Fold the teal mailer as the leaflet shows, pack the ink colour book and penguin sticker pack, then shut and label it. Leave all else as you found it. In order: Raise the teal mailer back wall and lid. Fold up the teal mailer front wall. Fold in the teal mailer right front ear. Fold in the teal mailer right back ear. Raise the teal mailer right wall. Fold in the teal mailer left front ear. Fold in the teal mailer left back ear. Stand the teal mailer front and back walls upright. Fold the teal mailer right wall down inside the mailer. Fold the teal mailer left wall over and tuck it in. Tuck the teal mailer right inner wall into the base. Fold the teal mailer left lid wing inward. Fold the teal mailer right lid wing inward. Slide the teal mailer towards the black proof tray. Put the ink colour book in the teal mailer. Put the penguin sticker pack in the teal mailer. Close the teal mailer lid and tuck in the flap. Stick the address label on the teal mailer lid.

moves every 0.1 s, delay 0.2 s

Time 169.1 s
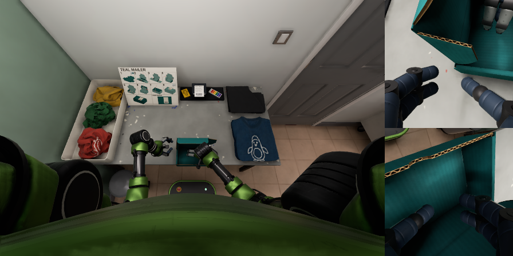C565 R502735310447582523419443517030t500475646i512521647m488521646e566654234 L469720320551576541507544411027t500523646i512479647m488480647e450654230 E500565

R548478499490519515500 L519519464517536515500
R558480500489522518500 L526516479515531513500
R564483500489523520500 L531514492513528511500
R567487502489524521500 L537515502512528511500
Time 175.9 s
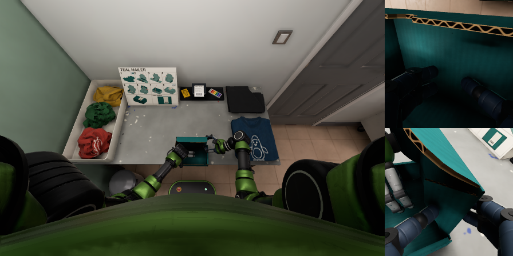C565 R524721327429556542535477591026t500480645i512522647m488523647e557655240 L498748314548586518413548508027t500524645i512479647m488479647e442655239 E500565

R494501503499500500500i500495500m500495500 Lt500521503
R494501503i500495500m500495500 Lt500521503
R494501504499500501500i500494500m500495500
R495501503499500501500i500494500m500495500 Lt500520503
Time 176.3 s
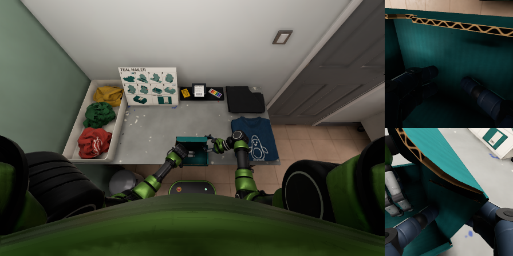C565 R522721328429556542536478591021t500479645i512517647m488517647e557655241 L498748314548586518412548508027t500523646i512479647m488479647e442655239 E500565

Ri500499500m500495500
Rm500495500
Ri500498499m500499499
Rt500505499i500494498m500496498
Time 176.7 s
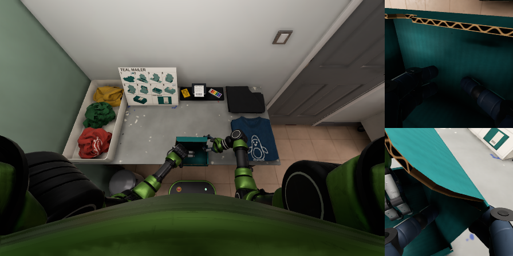C565 R521721328428556541536479591017t500479645i512512647m488513647e557655242 L498748314548586518412548508027t500523646i512479647m488479647e442655239 E500565

Rt500510497i500490497m500493497 Lt500519503
Rt500513496i500489496m500490496
R500500500
Rt500508497i500492497m500492497
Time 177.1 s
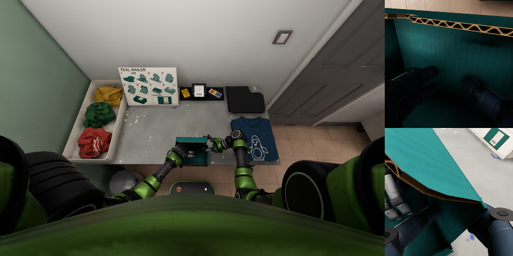C565 R520721329428556541536479591012t500481645i512510646m488510646e557655242 L498748314548586518412548508026t500523646i512479647m488479647e442655239 E500565

Rt500505498i500495498m500494498
R503500499500500499500t500501500i500499500m500499500
R507499497500500497500t500499500i500501500m500501500 Lt500519503
R514498497500500493500t500498500i500503500m500503500
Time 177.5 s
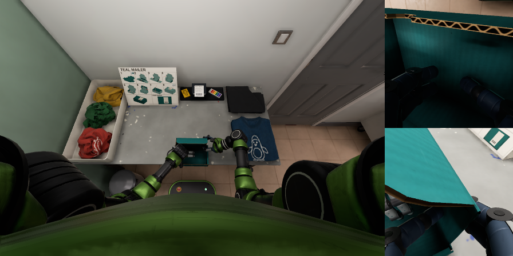C565 R521721328428556541536479591005t500485644i512506645m488507645e557655242 L498748314548586518412548508026t500523646i512479647m488479647e442655239 E500565

R521495497500500488500t500497500i500504500m500504500
R531491497500500482500t500496500i500505500m500505500 L499503498t500519502
R538487497500501478500t500485501i500518500m500518500 L501498499
R540484499500501477500t500473500i500526499m500524500 L504489498500500501500t500518502
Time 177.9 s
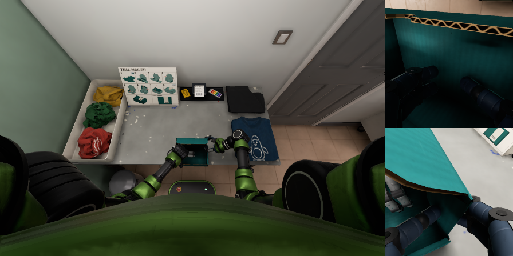C565 R525721328432561541535477591012t500481644i512510646m488511646e557655240 L498748314548586518412548508026t500522646i512479647m488479647e442655239 E500565

R535485500502499479500t500480501i500525500m500521500 L506482497500499502500
R524490505505494484500t500492500i500514500m500513500 L507479492500499504500t500508501
R515496512509488489500t500502500 L506479487500498505500t500492499
R514500523515477491500 L499479484500498509500t500485498
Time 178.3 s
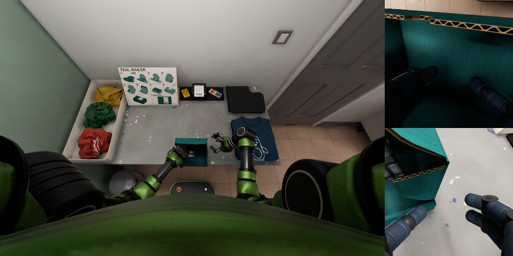C565 R538716326450576542528469591054t500460645i512532646m488531646e556655235 L499745313547586518412547507041t500537648i512479647m488479647e441655238 E500565

R519500533520466489500 L489477485500497511500t500485498
R529496540521456485500 L475476488500497514500
R536491544519451482500 L464477490500497515500t500495499
R539485545515450481500 L456482491500498516500
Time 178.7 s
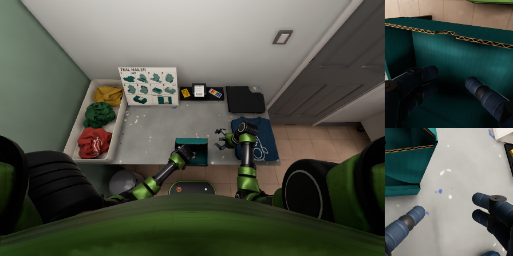C565 R544716333450576542502453588058t500462645i512537646m488536646e557655241 L499738309539590519408538505030t500527646i512479647m488479647e439654237 E500565

R538482544511451480500 L453488492500498515500
R537481543509452480500 L456496492500499513500
R536481543508453480500 L463503493500499510500
R535482542508453481500 L476509496500500507500
